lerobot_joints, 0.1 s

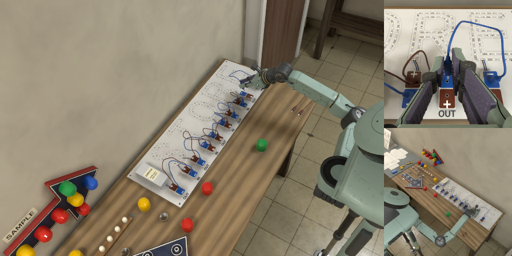R joints 92 85 -75 93 -95 56 1, 783 -397 893, 76 -1 -65, -1 -100 0, 11. Torso joints 566. Base. Camera 250 716 2102, 39 -49 -78, -84 -54 -8
{"j1.pos": 91.8, "j2.pos": 84.7, "j3.pos": -74.9, "j4.pos": 93.1, "j5.pos": -95.1, "j6.pos": 55.8, "j7.pos": 0.7, "grip.pos": 9, "t1.pos": 566.3, "forward.pos": 0.0, "left.pos": 0.0, "turn_left.pos": 0.0}

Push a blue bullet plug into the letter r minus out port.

{"j1.pos": 91.9, "j2.pos": 83.4, "j3.pos": -75.9, "j4.pos": 93.4, "j5.pos": -96.4, "j6.pos": 54.4, "j7.pos": 0.7, "grip.pos": 8, "t1.pos": 566.4, "forward.pos": 0.0, "left.pos": 0.0, "turn_left.pos": 0.0}
